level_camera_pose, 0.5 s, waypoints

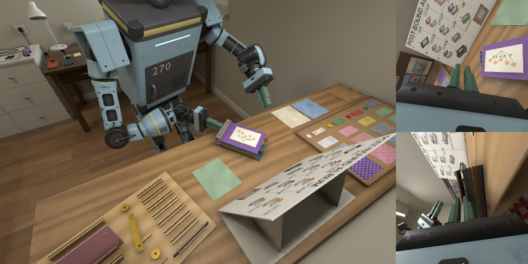R 76 547 609, 85 0 -53, 0 100 0, 8. L 245 417 588, 24 54 -81, -51 78 37, 10. Base. Camera 600, -2 69 73, 100 3 0
R519637402585500447500600500008 L561604397524554419449578537010 B500500500

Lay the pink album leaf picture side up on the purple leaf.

R499628391567486427528596507009
